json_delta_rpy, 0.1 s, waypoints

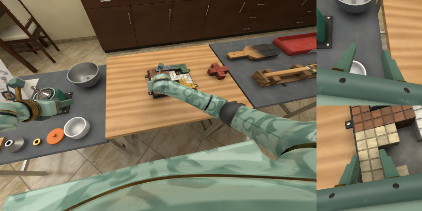R 572 -94 43, 66 0 -75, 0 -100 -1, 40. L 465 327 156, 68 -17 -71, -25 -97 -1, 50. Base. Camera 120 -14 574, 50 -10 -86, -20 -98 0

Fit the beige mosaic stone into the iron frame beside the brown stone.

{"right": {"position": {"x": -0.7, "y": 0.2, "z": -9.1}, "rotation": {"roll": -0.1, "pitch": -0.3, "yaw": -0.5}, "grip": 0.23}, "left": {"position": {"x": -0.5, "y": 0.0, "z": 0.2}, "rotation": {"roll": -0.2, "pitch": 0.0, "yaw": 0.4}}, "base": {"forward": -0.2, "left": 0.0, "turn_left": 0.0}}
